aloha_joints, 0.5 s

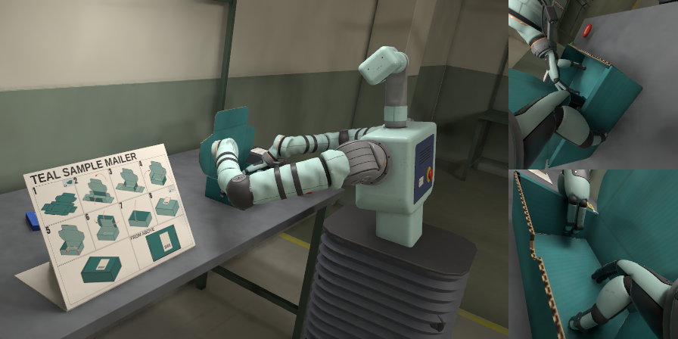R joints 68 45 -62 98 67 -63 58, 557 -55 794, -4 9 -99, 86 52 1, 71, tips 13 -3 104, 17 80 105, 4 80 103. L joints 62 45 -47 91 99 -76 -25, 562 107 811, 22 9 -97, -3 100 9, 26, tips 13 -23 103, 18 -63 105, 3 -62 105. Torso joints 179. Base. Camera -279 1414 1441, 47 -82 -32, -84 -53 14
[1.088, 0.784, -0.812, 1.581, 1.734, -1.331, -0.430, 0.33, 0.013, -0.023, 0.103, 0.018, -0.063, 0.105, 0.003, -0.062, 0.105, 1.182, 0.788, -1.089, 1.715, 1.174, -1.104, 1.019, 0.88, 0.013, -0.003, 0.104, 0.017, 0.080, 0.105, 0.004, 0.080, 0.103, 0.179, 0.000, 0.000, 0.000]

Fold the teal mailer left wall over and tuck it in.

[1.088, 0.786, -0.812, 1.587, 1.732, -1.331, -0.426, 0.12, 0.013, -0.030, 0.102, 0.018, -0.055, 0.104, 0.003, -0.056, 0.104, 1.181, 0.791, -1.088, 1.723, 1.171, -1.107, 1.025, 0.85, 0.013, -0.001, 0.104, 0.017, 0.080, 0.105, 0.004, 0.080, 0.105, 0.179, 0.000, 0.000, 0.000]
